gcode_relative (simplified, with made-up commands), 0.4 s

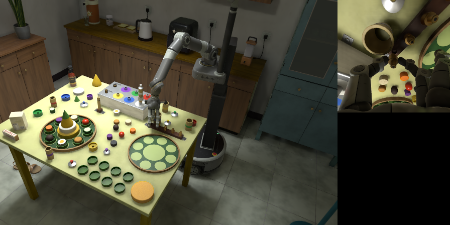R 368 621 926, 8 10 -99, -43 90 6, 22, tips 0 -25 175, 30 110 169, 0 20 177, -30 110 169. Base. Camera -55 2080 2133, 16 -78 -60, -96 -25 8

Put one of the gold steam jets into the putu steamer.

G91 G1 X23.3 Y-51.3 Z69.1 A-0.1 B0.3 C2.1 S7.1
M100 (index) 0.0 -3.9 2.6
M100 (ring) 0.0 -3.9 2.6
